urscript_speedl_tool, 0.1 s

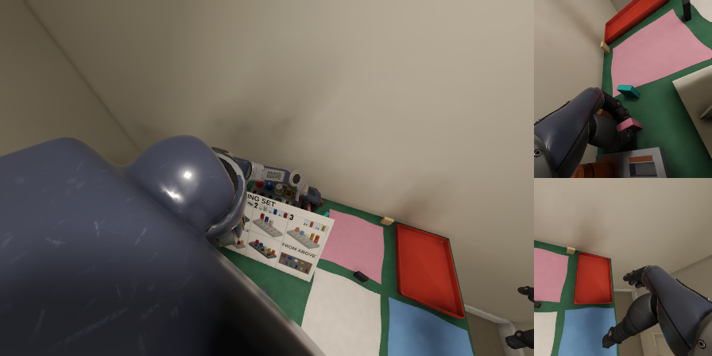R 484 427 0, 0 100 0, 79 0 62, 96, tips 15 -12 123, 21 106 124, 4 106 125, -13 107 122, -28 104 102. L 202 763 410, 0 100 0, -99 0 10, 9, tips 15 -32 124, 24 -56 126, 6 -57 125, -10 -41 56, -22 -41 51. Base. Head 52 52. Camera 804, 0 79 61, 100 0 0

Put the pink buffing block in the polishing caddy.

speedl(in_tool([0.000, 0.000, 0.000, 0.00, 0.00, 0.00]), a=5) # right
rq_move(0) # right
set_thumb([0.000, 0.000, 0.000]) # right
set_index([0.000, 0.000, 0.000]) # right
set_middle([0.000, 0.000, 0.000]) # right
set_ring([0.000, 0.000, 0.000]) # right
set_little([0.000, 0.000, 0.000]) # right
speedl(in_tool([-0.005, 0.002, -0.024, 0.00, 0.00, 0.00]), a=5) # left
rq_move(255) # left
set_thumb([0.000, 0.000, 0.000]) # left
set_index([0.000, 0.000, 0.000]) # left
set_middle([0.000, 0.000, 0.000]) # left
set_ring([0.000, 0.000, 0.000]) # left
set_little([0.000, 0.000, 0.000]) # left
set_base([0.000, 0.000, 0.00])
set_head([0.00, 0.00])
